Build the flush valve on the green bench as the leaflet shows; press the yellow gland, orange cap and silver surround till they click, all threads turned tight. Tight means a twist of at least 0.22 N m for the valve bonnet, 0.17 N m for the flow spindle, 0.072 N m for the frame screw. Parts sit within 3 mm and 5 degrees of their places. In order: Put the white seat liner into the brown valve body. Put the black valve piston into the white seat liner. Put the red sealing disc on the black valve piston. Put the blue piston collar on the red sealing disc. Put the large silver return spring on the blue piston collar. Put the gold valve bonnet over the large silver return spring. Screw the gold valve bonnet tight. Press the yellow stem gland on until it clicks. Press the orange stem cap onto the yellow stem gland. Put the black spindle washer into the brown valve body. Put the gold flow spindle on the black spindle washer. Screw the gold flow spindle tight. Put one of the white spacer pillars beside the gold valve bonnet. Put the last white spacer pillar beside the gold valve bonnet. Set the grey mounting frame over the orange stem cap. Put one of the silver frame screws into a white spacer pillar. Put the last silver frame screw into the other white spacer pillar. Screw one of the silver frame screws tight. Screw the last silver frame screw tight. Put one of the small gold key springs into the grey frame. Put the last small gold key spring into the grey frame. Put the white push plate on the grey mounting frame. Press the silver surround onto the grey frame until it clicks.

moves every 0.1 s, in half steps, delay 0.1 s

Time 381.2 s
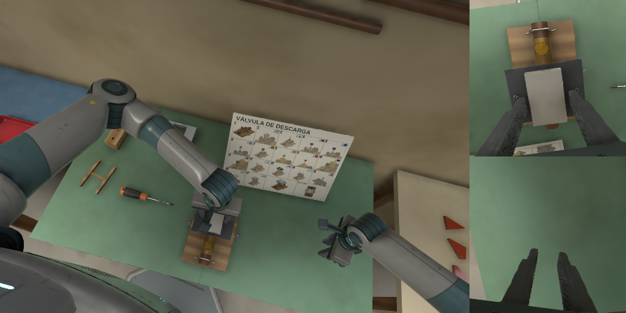C563 R595726285500600500547500588030e624613220 L506719308500600500402500520065e437647356

L451494589500458500500
L447514598500454500500
L443526601502452500500
L444530603502450500500
L446530603502450500500
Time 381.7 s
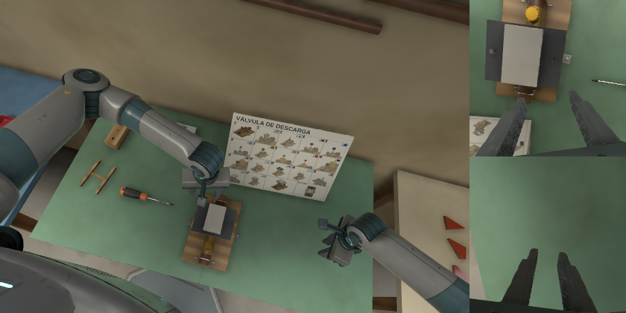C563 R595726286500600500547500588030e624613220 L497719326500600500400500490065e422645361

L444532603500450500500
L444532603500450500500
L444532603500450500500
L446532603502452500500
L448534602502452500500
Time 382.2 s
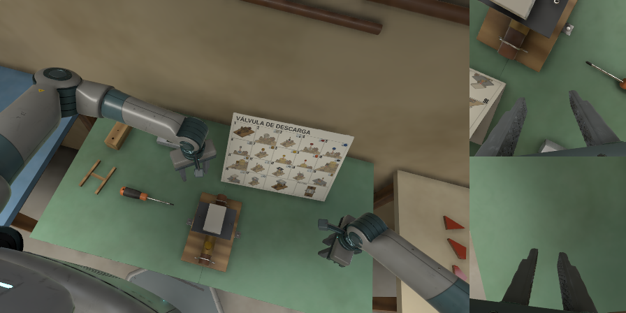C563 R595726285500600500547500588030e624613220 L487726347500600499410499457065e405646362

L448536602502450500500
L450538602502450500540
L452540603502450500540
L454540605502450500540
L456542602502452500529
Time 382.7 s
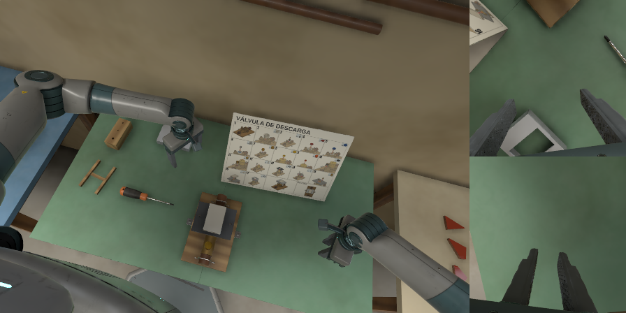C563 R595726285500600500547500588030e624613220 L477734368500600500430500429107e395648361

L456544602502450500500
L456544604502450500500
L458546602502450500500
L460546602502452500500
L463542590502458500500
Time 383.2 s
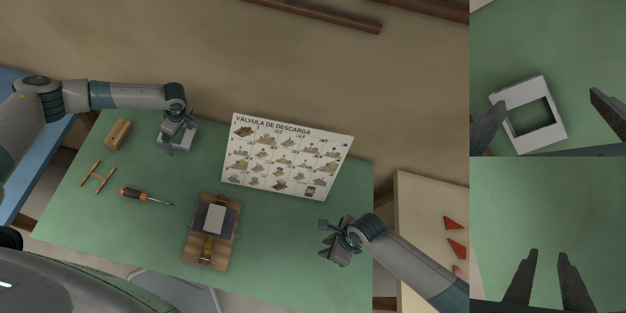C563 R595726285500600500547500588030e624613220 L469743388500600499458499409127e393651359

L470532577502464500500
L479522552502474500500
L486512528
L492504512
hold
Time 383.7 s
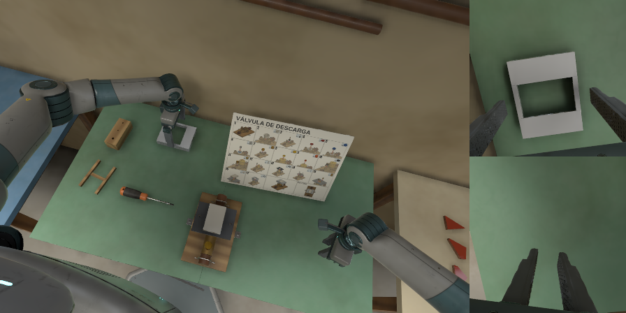C563 R595726285500600500547500588030e624613220 L465749401500600499477499403127e396653358

hold
hold
L498520498e512504499
L498538498
L496548499
L498544498
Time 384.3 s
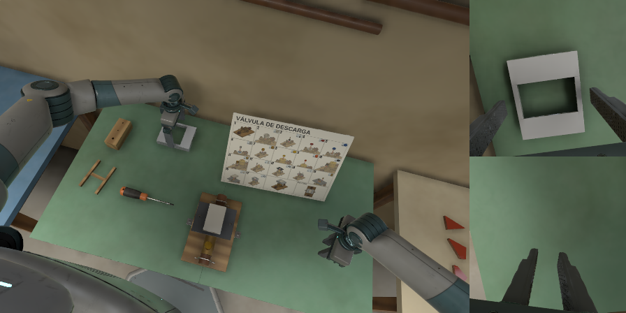C563 R595726285500600500547500588030e624613220 L465751401500600500477500403127e397654358

L497530497
hold
hold
hold
L498498498500500500460
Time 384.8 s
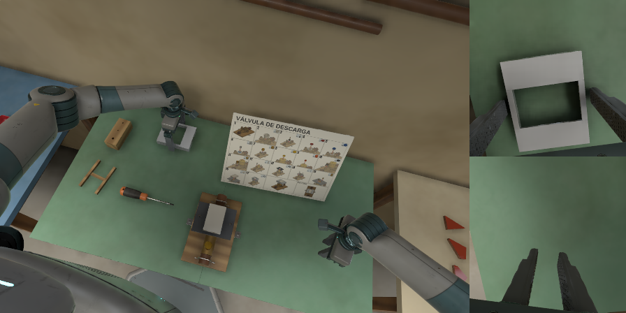C563 R595726285500600500547500588030e624613220 L465757401500600500477500403127e399657357

L498498498500500500460
L498498498500500500460
L498498498500500500490
L498498498500500500490
L498498498500500500490
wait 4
L499474496
L501448487
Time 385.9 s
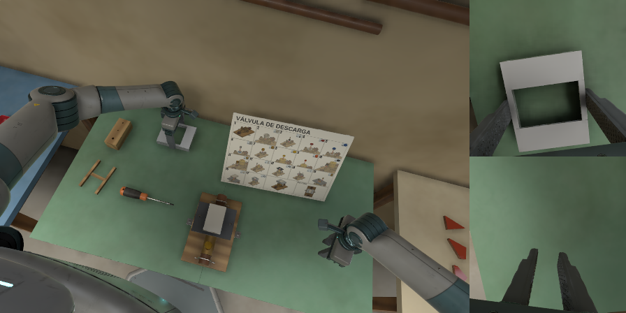C563 R595726285500600500547500588030e624613220 L464757401499600500477500403106e399657357

L512424462
L522412433500500498500
L531412405
L536418389
L541424382e494482508
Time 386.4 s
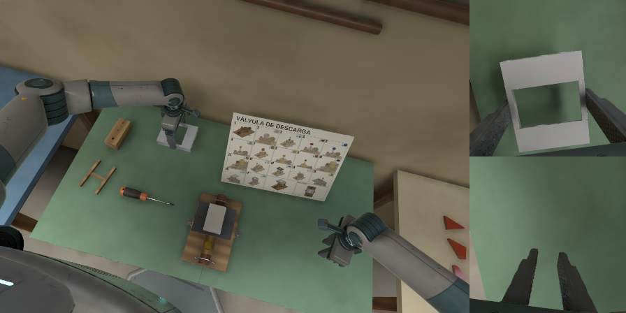C563 R595726285500600500547500588030e624613220 L468744393500600501477501403106e393652359

L542428380
L546430377
L547432374
L551434373
L551438375
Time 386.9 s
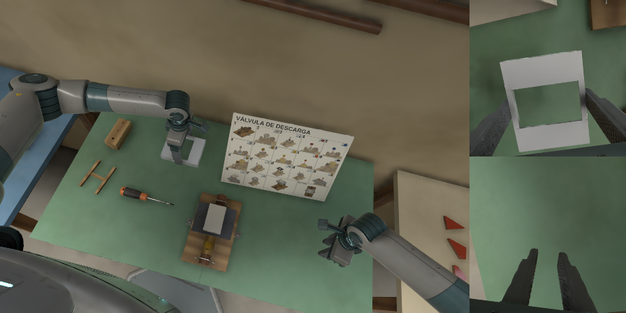C563 R595726285500600500547500588030e624613220 L476730369500600501477501403106e392650360

L553440375
L557442374
L558444376
L560446376
L560448376500502500500e600502496
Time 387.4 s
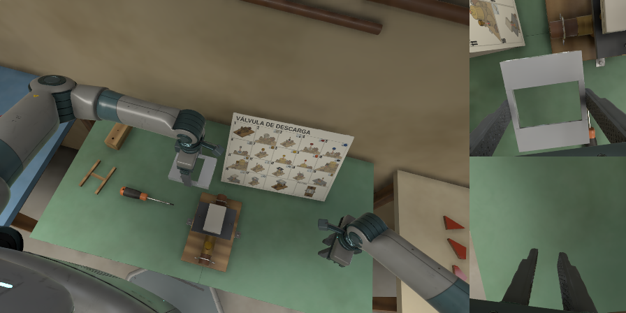C563 R595726285500600500547500588030e624613220 L488718345500600500477501403106e404651360

L560448376
L560450376
L560460376e618482487
L556494385e609490481
L547532399
